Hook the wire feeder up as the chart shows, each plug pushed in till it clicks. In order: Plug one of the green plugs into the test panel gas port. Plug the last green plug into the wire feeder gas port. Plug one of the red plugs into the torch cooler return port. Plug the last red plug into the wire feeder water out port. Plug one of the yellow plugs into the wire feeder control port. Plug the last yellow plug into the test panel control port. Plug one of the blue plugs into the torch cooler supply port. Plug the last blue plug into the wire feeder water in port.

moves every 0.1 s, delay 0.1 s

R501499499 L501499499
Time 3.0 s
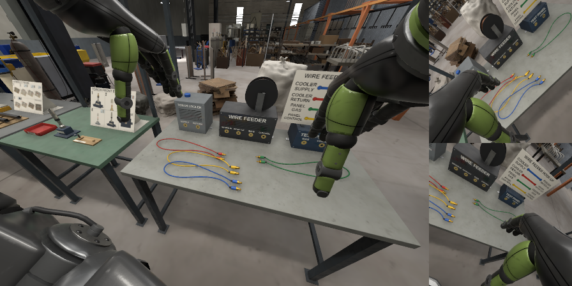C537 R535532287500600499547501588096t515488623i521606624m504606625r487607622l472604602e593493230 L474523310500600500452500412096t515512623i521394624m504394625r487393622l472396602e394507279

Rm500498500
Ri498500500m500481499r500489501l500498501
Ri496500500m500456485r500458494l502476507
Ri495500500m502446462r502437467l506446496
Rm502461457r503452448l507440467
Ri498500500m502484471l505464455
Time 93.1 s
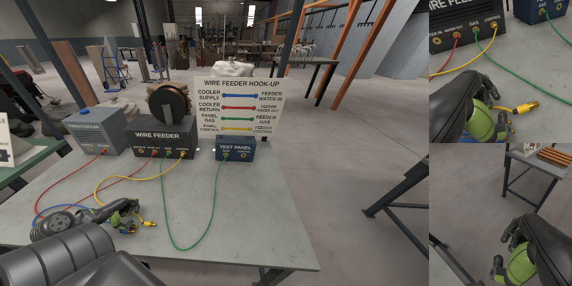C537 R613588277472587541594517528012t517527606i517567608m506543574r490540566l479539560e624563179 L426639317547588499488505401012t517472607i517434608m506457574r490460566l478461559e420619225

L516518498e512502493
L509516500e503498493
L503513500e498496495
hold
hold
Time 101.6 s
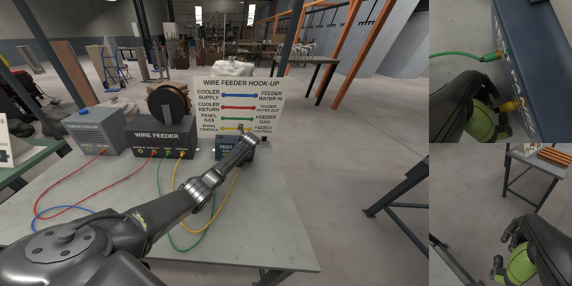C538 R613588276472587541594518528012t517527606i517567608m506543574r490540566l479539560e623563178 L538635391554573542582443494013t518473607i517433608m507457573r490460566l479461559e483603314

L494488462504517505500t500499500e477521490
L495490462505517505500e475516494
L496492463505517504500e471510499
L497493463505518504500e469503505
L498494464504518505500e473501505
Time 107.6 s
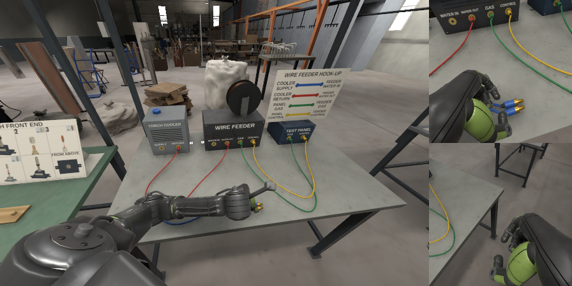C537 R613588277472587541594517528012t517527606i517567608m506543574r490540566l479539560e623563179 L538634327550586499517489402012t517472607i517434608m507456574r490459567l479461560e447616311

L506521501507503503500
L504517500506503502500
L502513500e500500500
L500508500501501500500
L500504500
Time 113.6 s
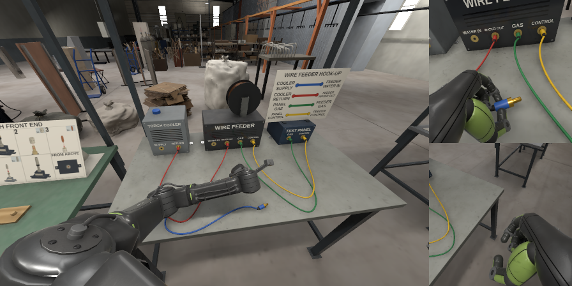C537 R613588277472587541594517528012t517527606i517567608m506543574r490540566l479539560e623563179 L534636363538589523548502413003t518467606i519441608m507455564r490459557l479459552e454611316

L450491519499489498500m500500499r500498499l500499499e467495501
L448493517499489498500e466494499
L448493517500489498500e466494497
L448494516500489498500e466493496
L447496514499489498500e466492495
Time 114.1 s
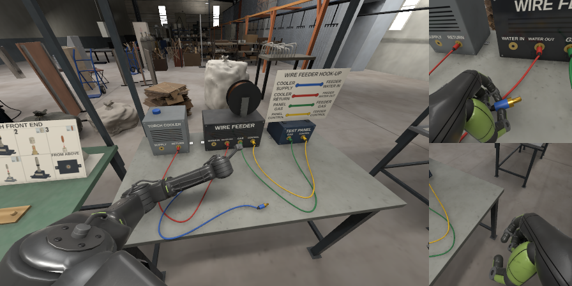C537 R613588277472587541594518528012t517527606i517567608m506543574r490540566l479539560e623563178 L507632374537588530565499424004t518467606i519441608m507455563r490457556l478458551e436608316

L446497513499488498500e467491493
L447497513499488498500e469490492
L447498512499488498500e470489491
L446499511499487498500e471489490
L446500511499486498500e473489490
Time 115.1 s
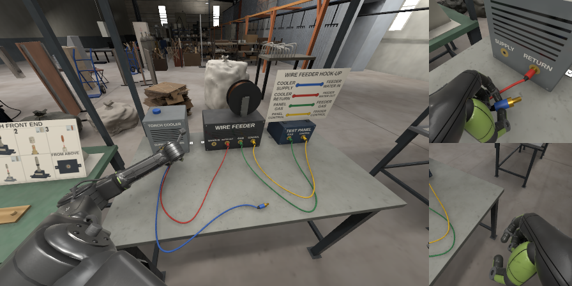C537 R613588277472587541594518528012t517527606i517567608m506543574r490540566l479539560e624563179 L449631389527586543593488466004t518467606i519441608m507455563r490457556l478458551e405596307

L458508511499482497500
L464508512499482497500t501493497i501510494
L472509513499482497500t501492496
L479508515499482497500t501493497
L486506517499487498500t501492496
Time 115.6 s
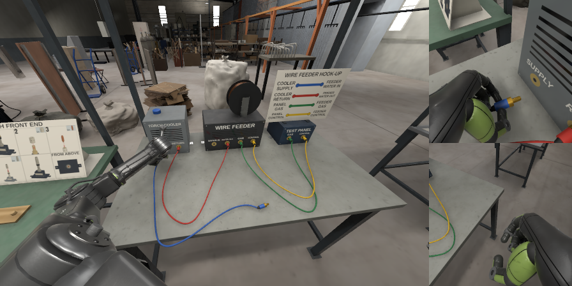C537 R613588277472587541594517528012t517527606i517567608m506543574r490540566l479539560e624563179 L427636396517586549598481500003t518467606i518442608m507455563r490457556l478458551e406597307

L492504517500494500500t501493497i502509495
L497502512t501491496i502511494
L499500504t501490495i502512493
L499498499500500500500t501494497i502508495
hold
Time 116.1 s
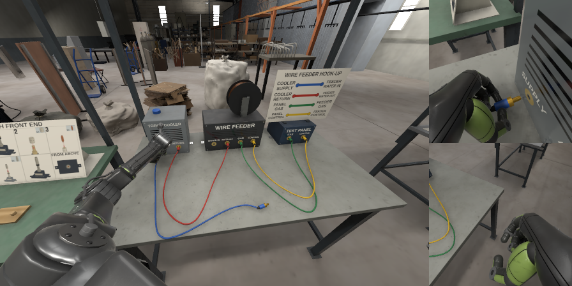C538 R613588277472587541594517528012t517527606i517567608m506543574r490540566l479539560e623563178 L422639403512586550597479512003t519467606i518442608m507455563r490457556l478458551e412598312

hold
hold
hold
L501498499
L501498499
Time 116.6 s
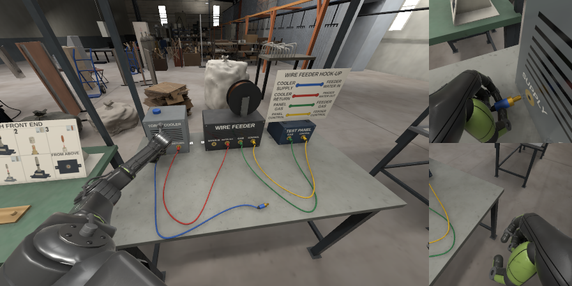C537 R613588277472587541594517528012t517527606i517567608m506543574r490540566l479539560e624563179 L422639403512586550597479512004t519467606i519442608m507455563r490457556l478458551e412598312

hold
L500499499
hold
L500499501
L501497506499502500500
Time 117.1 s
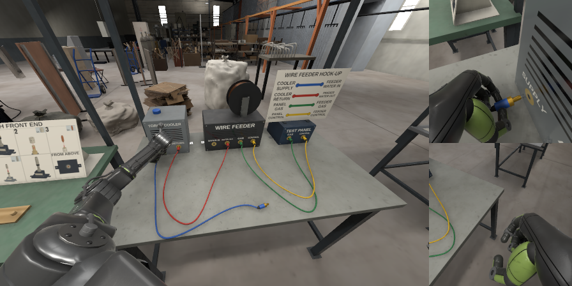C537 R613588277472587541594517528012t517527606i517567608m506543574r490540566l479539560e624563179 L422639403512586550597479512004t519467606i519442608m507455563r490457556l478458551e413598312

L502496509498503500500
L501497508
L500498505500501500500
L499497502
L499496502
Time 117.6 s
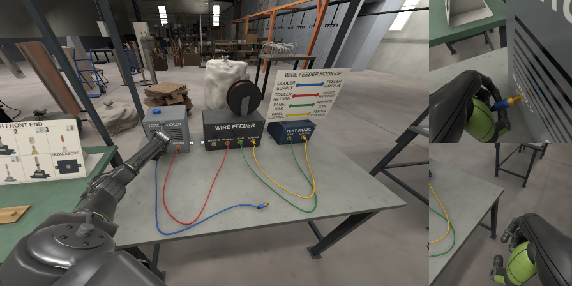C538 R613588277472587541594517528012t517527606i517567608m506543574r490540566l479539560e623563178 L423638407514587548597479509004t519467606i519442608m507455563r490457556l478458551e415597315

L499497503
L500498504t500494497
Lt500492497i501510495
Lt501490496i502512494
Lt501488495i502513493
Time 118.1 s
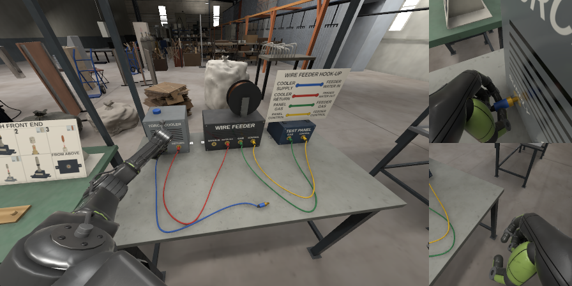C537 R613588277472587541594517528012t517527606i517567608m506543574r490540566l479539560e624563179 L423638409514587548597479509003t518467606i518441607m507455563r490457556l478458551e416597316

Lt502487493i503515491
Lt502485492i503516490
hold
hold
L499498505
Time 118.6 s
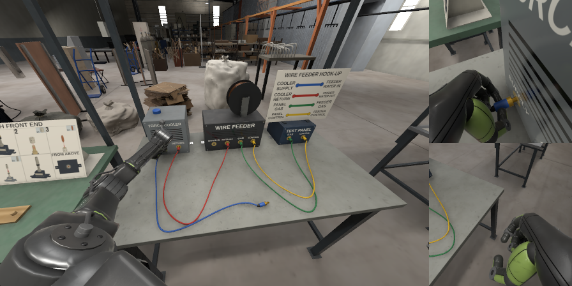C537 R613588277472587541594517528012t517527606i517567608m506543574r490540566l479539560e624563179 L423638409514587548597479509003t519466606i518442607m507455563r490457556l478458551e416597316

L499497509
L499497510
L499498511
L500498510
L500499508
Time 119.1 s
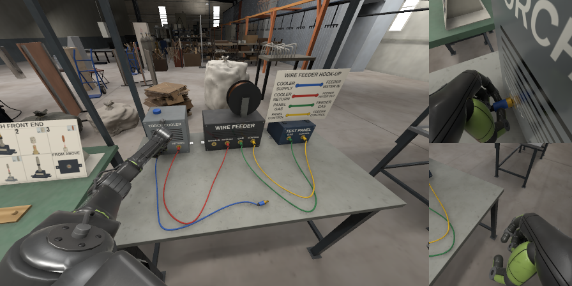C537 R613588277472587541594517528012t517527606i517567608m506543574r490540566l479539560e623563180 L422637412514587548597479510003t517466605i518442607m507455563r490457556l478458551e419596319

hold
Lt502485492i503516491
hold
hold
hold
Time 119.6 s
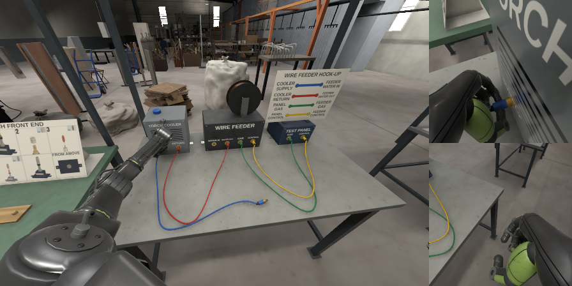C537 R613588277472587541594517528012t517527606i517567608m506543574r490540566l479539560e623563180 L422637412513587548597480510003t517466605i519442608m507455563r490457556l478458551e419596319

hold
hold
hold
hold
hold
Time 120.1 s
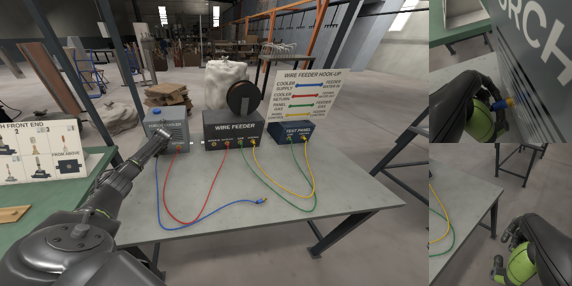C537 R613588277472587541594517528012t517527606i517567608m506543574r490540566l479539560e624563180 L422637412513587548597480510003t516466605i519441608m507455563r490457556l478458551e419596319

hold
hold
hold
hold
hold
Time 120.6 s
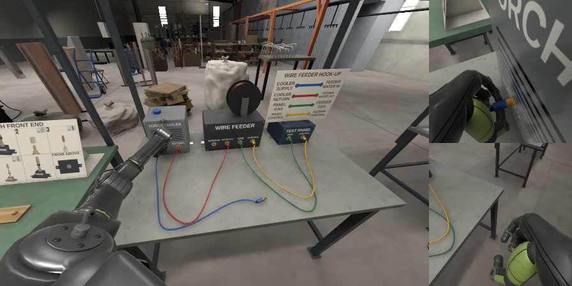C537 R613588277472587541594517528012t517527606i517567608m506543574r490540566l479539560e624563180 L422637412513587548597479510003t516466605i519441608m507455563r490457556l478458551e420596319

hold
hold
hold
hold
hold
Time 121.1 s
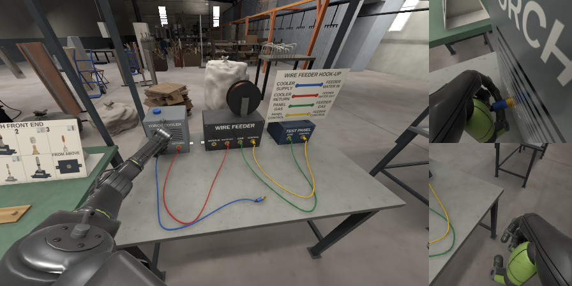C537 R613588277472587541594517528012t517527606i517567608m506543574r490540566l479539560e624563180 L422637412513587548597479510003t516466605i519441608m507455563r490457556l478458551e420596319

hold
hold
hold
hold
hold
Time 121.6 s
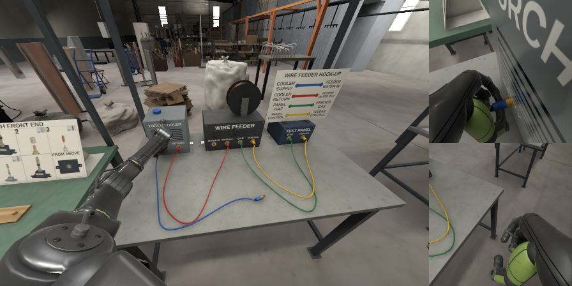C537 R613588277472587541594517528012t517527606i517567608m506543574r490540566l479539560e624563179 L422637412513587548597479510003t516466605i519441608m507455563r490457556l478458551e420596319

hold
hold
hold
hold
hold
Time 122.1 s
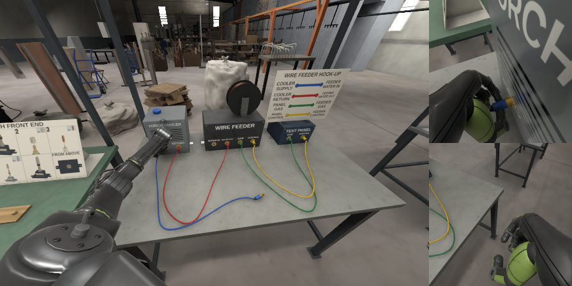C537 R613588277472587541594517528012t517527606i517567608m506543574r490540566l479539560e624563180 L422637412513587548597479510003t516466605i519441608m507455563r490457556l478458551e420596319

hold
hold
hold
hold
hold
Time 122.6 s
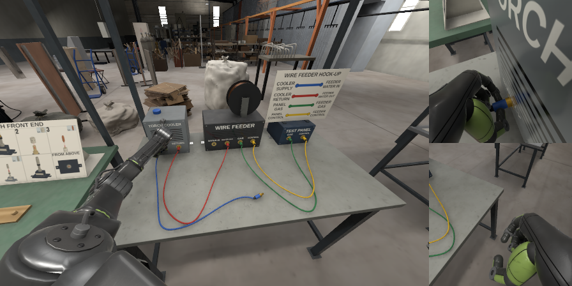C537 R613588277472587541594517528012t517527606i517567608m506543574r490540566l479539560e624563179 L422637412513587548597479510003t516466605i519441608m507455563r490457556l478458551e420596319

L500498505t503487494i502515491
L499498503t502494497i501507496
L499498501t500501500i499500500e495497499
L499498499t500503501i500498500
L501495496500501500500t499505501i500496500
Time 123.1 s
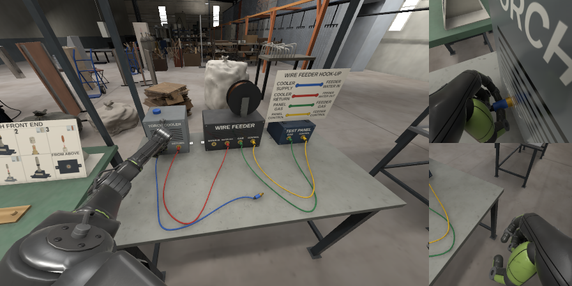C537 R613588277472587541594517528012t517527606i517567608m506543574r490540566l479539560e623563179 L422637412514587548597479510004t517466606i519440608m507455563r490457556l478458551e418596318

L505492492500502500500t500506500i500494499m500501504r500502502l500501501
L512489484500506501500t501503500i499494499m500502507r500502506l501503503
L520487474501510502500m500502507r500500505l501502506
L530488468501512502500i499500499m499500506r500500503l500501504
L537490467501512502500i499501500m499499505r500500502e486501487
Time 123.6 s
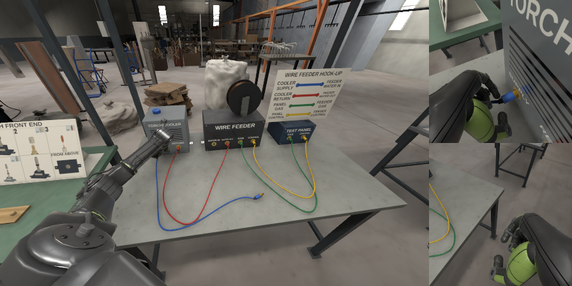C538 R613588277472587541594517528012t517527606i517567608m506543574r490540566l479539560e624563178 L427633405516586548598481501013t517472606i518432608m507457569r490459561l479460554e412596313

L540492469501512502500i500502500r500500502l500500502
L542495470501512501500r500500502
L543496471501512501500r500500502
L543496472501511502500r500500502l500500502
L544497473501511502500e510508502
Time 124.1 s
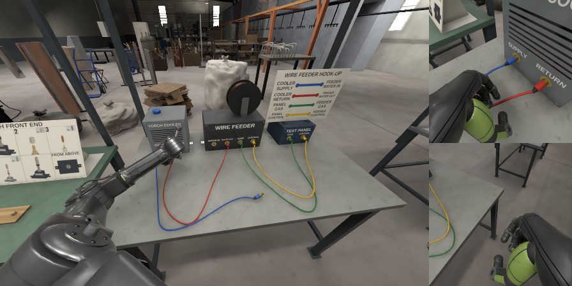C537 R613588277472587541594517528012t517527606i517567608m506543574r490540566l479539560e624563179 L449629388523586545596486478012t517472606i518434607m506456574r490459564l478460558e409599309

L544497474501511502500r500501501l501500501e513508504
L544497474501511502500r500501501l501501501e517511504
L545499474501511501500e520512504
L545499475501511501500e523512505
L544500476501511502500e525512505
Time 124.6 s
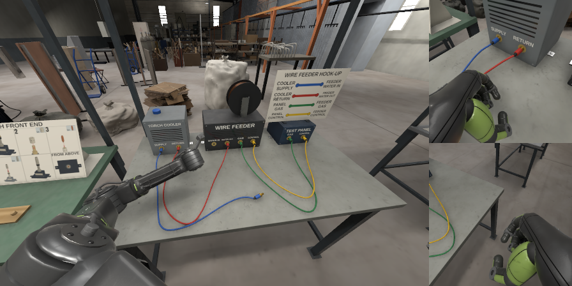C537 R613588277472587541594517528012t517527606i517567608m506543574r490540566l479539560e623563179 L474629373529586542590490458012t517472606i518434607m506456574r490460566l479461560e417604311

L544500476502511502500e527511505
L545500476502511502500e529511504
L545502476501511502500e531510503
L544502477501511501500e531508502
L544503477501512501500e531508501
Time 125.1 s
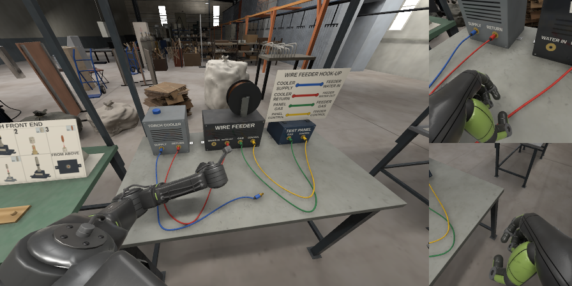C537 R613588277472587541594517528012t517527606i517567608m506543574r490540566l479539560e623563179 L499630360533587537580495440012t517472606i518434607m506456574r490460566l479461560e433610313

L545504477502513502500e532507501
L544504477502513502500e532505501
L544506478501513502500e530503499
L542508480502514502500e527502498
L537510481502515503500e522502498
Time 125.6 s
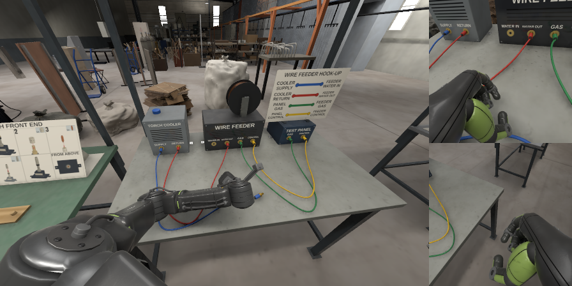C537 R613588277472587541594518528012t517527606i517567608m506543574r490540566l479539560e623563179 L525633347538587531564500423012t517472606i518434607m506456574r490460566l479461560e450614313

L528511486502515503500e513502499
L518512491501513502500e504500500
L508508495500508500500
hold
hold
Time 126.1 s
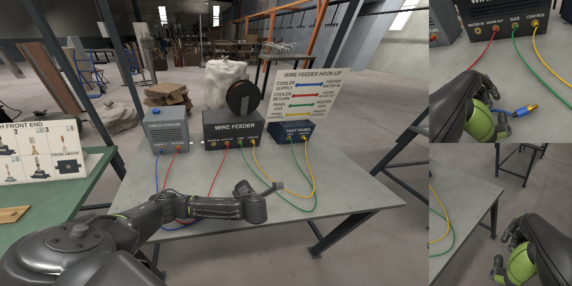C537 R613588277472587541594517528012t517527606i517567608m506543574r490540566l479539560e623563179 L539639340540588525544505410012t517472606i518434607m506456574r490460566l479461560e456614313

L499499500500500500500
L501500500
L509508503500499500500
L517516506
L517519505501499500500
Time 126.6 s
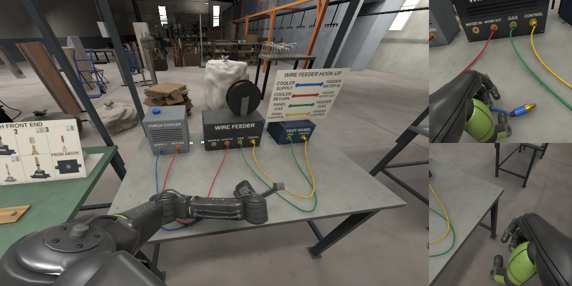C537 R613588277472587541594517528012t517527606i517567608m506543574r490540566l479539560e623563179 L541640341540588524544505410012t517472606i518434607m506456574r490460566l479461560e458614312

L512518504501498500500
L505515502
L501510500
L499505499
hold
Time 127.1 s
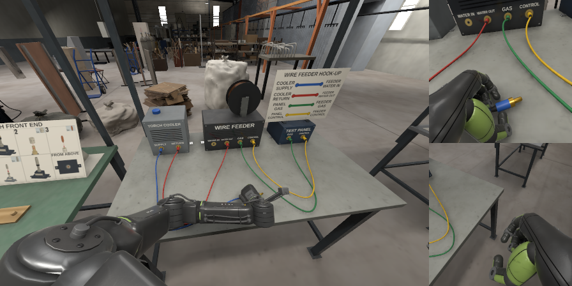C537 R613588277472587541594518528012t517527606i517567608m506543574r490540566l479539560e623563179 L546650343539588526546506411012t517472606i518434607m506456574r490460566l479461560e463616309

hold
L499501500
hold
Lt499501501
Lt499498501i500503500
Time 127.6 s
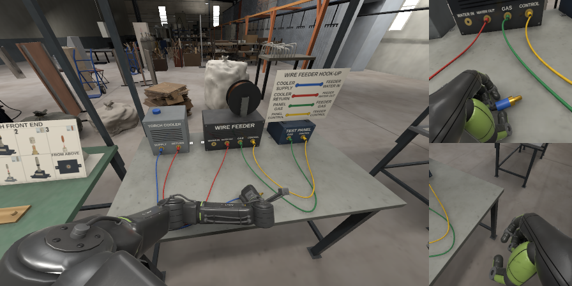C537 R613588277472587541594517528012t517527606i517567608m506543574r490540566l479539560e623563179 L547650343540588526546506411012t518471606i518434607m506456574r490460566l479461560e464616309

Lt500496501i500505500
hold
Lt500497500i501505500
Li500505500
Lt499502500i500502500
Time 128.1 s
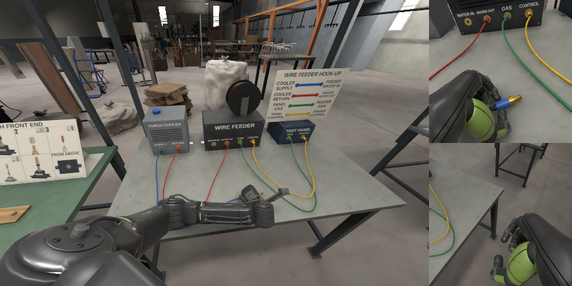C537 R613588277472587541594518528012t517527606i517567608m506543574r490540566l479539560e623563179 L547650343540588526546505411006t518468606i518438608m506456574r490460566l479461560e464616309

Lt500497498i501505497r500500499l500500499
Lt500489495i502511494m500500497r500500497l500500497
Lt501483492i503516491l501500497
L497494501m500500497r500500497
L496486503499499499500t501484492i503515491m500500497r500500497l501499497e499495506
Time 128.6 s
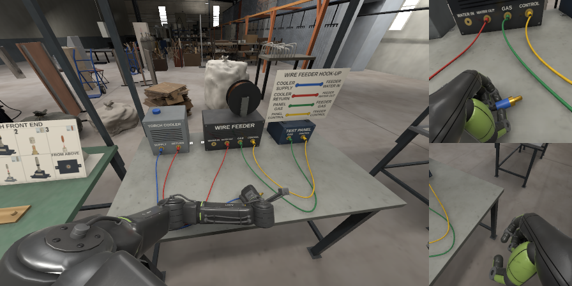C537 R613588277472587541594518528012t517527606i517567608m506543574r490540566l479539560e623563179 L547650343539588526546506411003t518467605i519442607m506456571r490460564l479461558e464616309

L491477510498494495500i502515491m500500497r500500497e496494508
L483472518496489492500t501489494i501511494m500500497r500500497l500500498e492495507
L477473525495486490500t501493497i501508497m500500497r500500497l500500498e488495507
L474478530495485489500m500500497l500500498e486495507
L473483533494486489500m500500497r500499497l500499498
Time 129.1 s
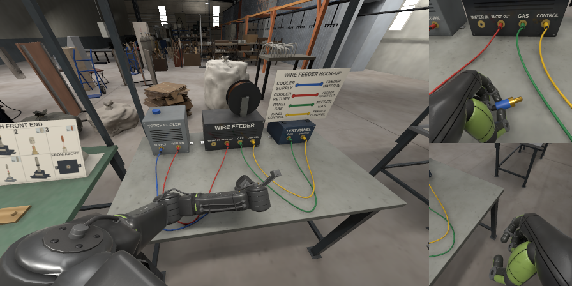C537 R613588277472587541594518528012t517527606i517567608m506543574r490540566l479539560e623563179 L540639351545585527558496419003t517466606i518442608m506456567r490460559l479461554e460614313

L472486534494486489500
L471489534495485489500m500499498l500499499
L472492534495485489500r499499499l500499499e487496504
L473494533495485490500e489495504
L473496533495485490500e491496503
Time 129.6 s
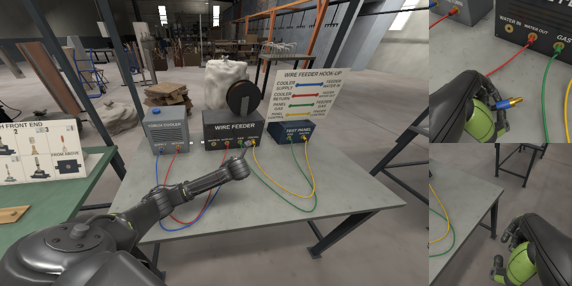C537 R613588277472587541594517528012t517527606i517567608m506543574r490540566l479539560e623563179 L526631370554578532575473439003t517466606i518441608m506455563r490459557l478459551e452612315

L474498532495486489500i502508495r500498499l500499500
L476500531495486489500
L478501529495485489500
L480502528495485489500t501492496i501509496
L481503526495485490500i501508496
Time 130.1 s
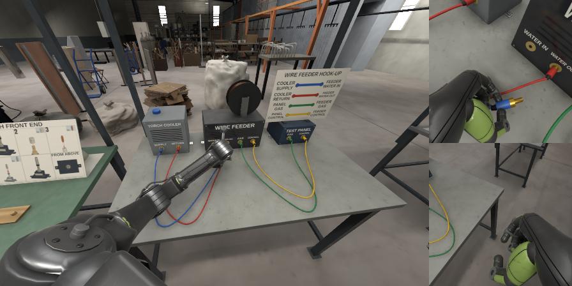C537 R613588277472587541594517528012t517527606i517567608m506543574r490540566l479539560e623563178 L514631388559570540580452465003t517466606i519441608m506455563r490457556l478458551e449611316

L483505525495485490500
L485506524495486489500e505494506
L487506522495486489500i501509495
L488506522495485489500t502490495i502511494
L491507521495486489500t502488494i502512493
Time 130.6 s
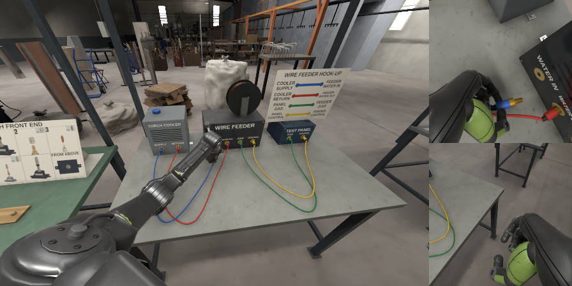C537 R613588277472587541594517528012t517527606i517567608m506543574r490540566l479539560e623563178 L505634402560562550574434493003t517466606i518441608m506455563r490457556l478458551e452608318

L493505520496490493500t502486493i503513492
L495503519t502485492i503515491
L496501512t503483491i504517490
hold
L499498500t502486493i502514492
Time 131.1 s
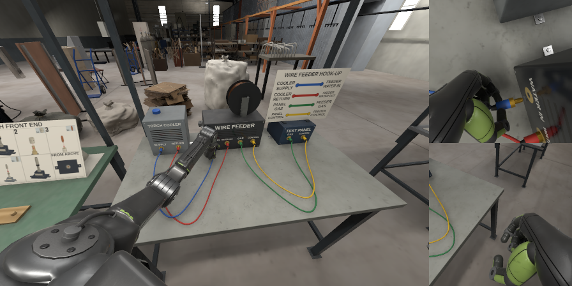C538 R613588276472587541594517528012t517527606i517567608m506543574r490540566l479539560e623563178 L502637413559559555567426508003t517466606i519442608m506455563r490457556l478458551e457604322

L499498499500499500500t501490495i502510495m500499499l500500499
Lt501492496i500509496
hold
Ll501500500
L498499501499500499500
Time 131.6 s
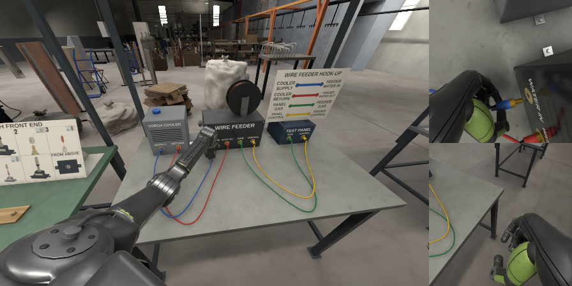C538 R613588276472587541594517528012t517527606i517567608m506543574r490540566l479539560e623563178 L502637413558559556567426509004t517467607i518442609m506454562r490457555l478458550e457604322

L497499506495497499500
L497499510492496499500
L498499508t502491496i502509495m500501501
L498499505499499500500
L498498505
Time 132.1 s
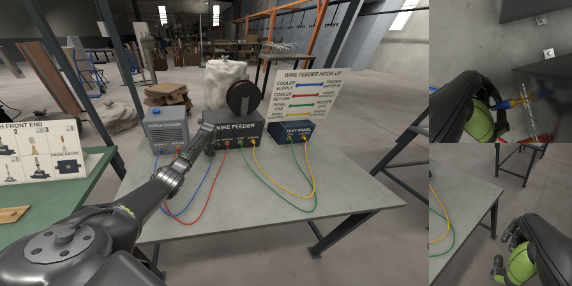C538 R613588277472587541594517528012t517527606i517567608m506543574r490540566l479539560e623563178 L502637416558562553565426517004t517467607i518442609m506455562r490457555l478458550e461598325

L497498505
L498499504
Lt503489495i502511494
Lt503488494i502512493
Lt503486493i502514492
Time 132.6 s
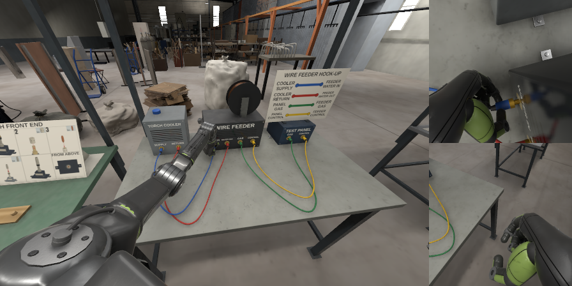C537 R613588277472587541594517528012t517527606i517567608m506543574r490540566l479539560e623563179 L501637418557563553565426517003t516466606i519442608m506455563r490457555l478458550e462596327

Lt503483491i503515491
L498498503t504482490i503517490
L497498507
L497499509
L496498511
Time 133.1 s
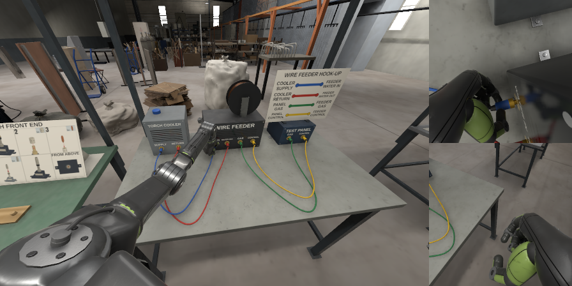C537 R613588277472587541594517528012t517527606i517567608m506543574r490540566l479539560e623563179 L501637419557563553565426517003t516466606i518442608m506455563r490457555l478458550e463594328

L496498510
L497499509
L497499507
hold
hold
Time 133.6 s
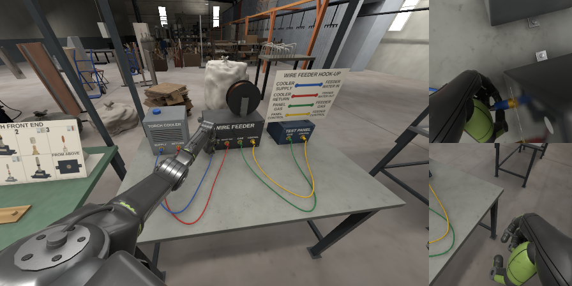C537 R613588277472587541594517528012t517527606i517567608m506543574r490540566l479539560e623563180 L501637422557563553565426517003t515466606i518442608m506455563r490457555l478458550e464591330

L497499505t503488495i502512494
L498499503t501497499i501503499
L498498501t500502500i500499500
L498498499t500504500i499497500
L496496496t500506500i499493499m500500501r500501501l500501501
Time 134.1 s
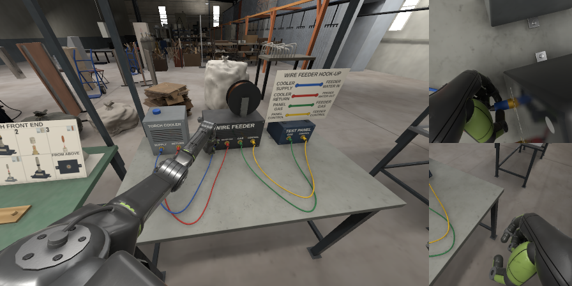C537 R613588277472587541594517528012t517527606i517567608m506543574r490540566l479539560e623563179 L501637421557562554565426517004t514467606i518441608m506455563r490457555l478458550e464592329

L494492491500502500500t499515500i498484499m500501505r500502504l500502503
L493486480501504501500t502510500i499488500m500500506l501503504
L492480470502506502500m500500506r500501506l501501505
L495476462503509503500i500499500m500500506e472521487
L498473459503511504500m500501505r500500502l500500502e473516488
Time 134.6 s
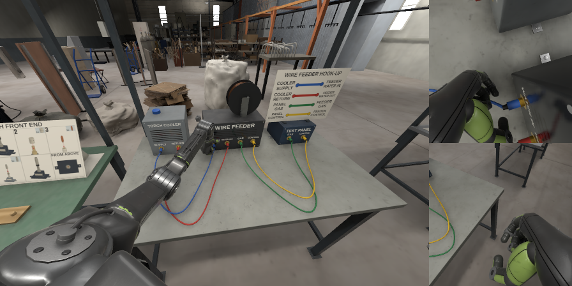C538 R613588276472587541594518528012t517527606i517567608m506543574r490540566l479539560e623562178 L498631413558563551567427512025t515480606i517426608m506456569r490459560l479461555e456600324

L501472458503512505500r500500502l500500502e479511491
L504470459503513505500r500500502
L505471462504514505500r500500502l500500502
L506474465504515505500r500500502
L506478473504514505500
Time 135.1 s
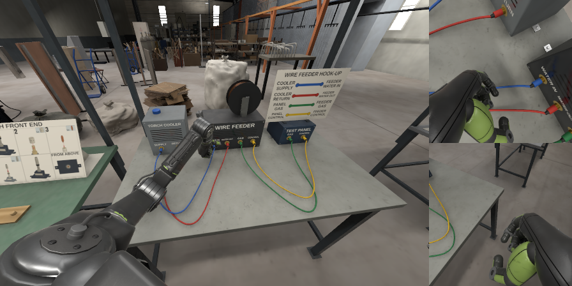C537 R613588277472587541594518528012t517527606i517567608m506543574r490540566l479539560e623563178 L499616390563565542574434490024t516480606i517426608m506457574r490459564l478460558e444606319

L505484481503513505500r500501501l501500501
L502491490502509503500
L500497497
hold
hold
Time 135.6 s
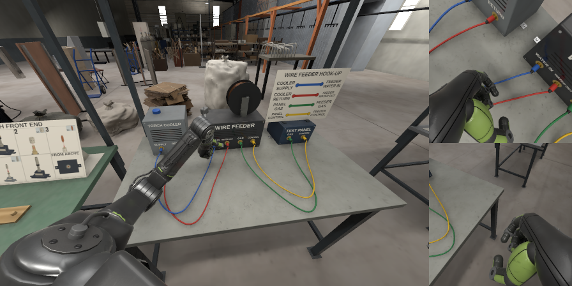C537 R613588277472587541594518528012t517527606i517567608m506543574r490540566l479539560e623563179 L502609381565568534576440473024t516480606i517426608m506457574r490460566l479461560e442606320

hold
hold
hold
L498499500
hold
